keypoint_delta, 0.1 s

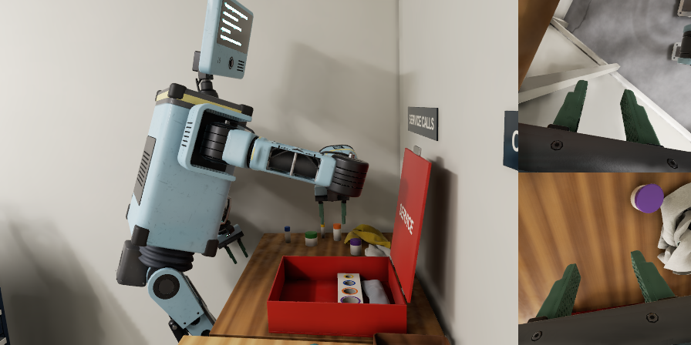R 225 388 1321, 1 100 1, 99 -1 -15, 59. L -112 578 1531, 41 91 -7, -90 39 -20, 39. Base. Camera 1285, -1 16 99, 100 6 0

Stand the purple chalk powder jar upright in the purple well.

R518507506499500501499500499 L500500500500500501500500501 B500500500
